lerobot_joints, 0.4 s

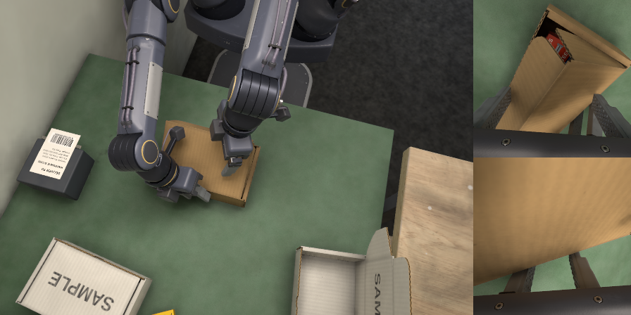R joints -14 72 -9 32 15 76 7, 673 0 847, -1 44 -90, -1 90 44, 40. L joints -47 55 -56 71 39 69 -71, 574 37 925, 10 -23 -97, 90 43 -1, 101. Torso joints 428. Base. Camera 843 142 1629, -34 -9 -93, -28 96 1
{"right_j1.pos": -13.7, "right_j2.pos": 71.8, "right_j3.pos": -9.0, "right_j4.pos": 32.4, "right_j5.pos": 14.9, "right_j6.pos": 75.6, "right_j7.pos": 6.6, "right_grip.pos": 37, "left_j1.pos": -46.9, "left_j2.pos": 55.1, "left_j3.pos": -56.4, "left_j4.pos": 71.5, "left_j5.pos": 38.8, "left_j6.pos": 69.0, "left_j7.pos": -71.3, "left_grip.pos": 91, "t1.pos": 427.8, "forward.pos": 0.0, "left.pos": 0.0, "turn_left.pos": 0.0}

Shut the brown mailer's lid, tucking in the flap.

{"right_j1.pos": -13.7, "right_j2.pos": 71.9, "right_j3.pos": -9.0, "right_j4.pos": 32.3, "right_j5.pos": 14.9, "right_j6.pos": 75.6, "right_j7.pos": 6.8, "right_grip.pos": 37, "left_j1.pos": -45.6, "left_j2.pos": 57.3, "left_j3.pos": -55.1, "left_j4.pos": 73.5, "left_j5.pos": 40.4, "left_j6.pos": 65.0, "left_j7.pos": -73.2, "left_grip.pos": 91, "t1.pos": 427.4, "forward.pos": 0.0, "left.pos": 0.0, "turn_left.pos": 0.0}
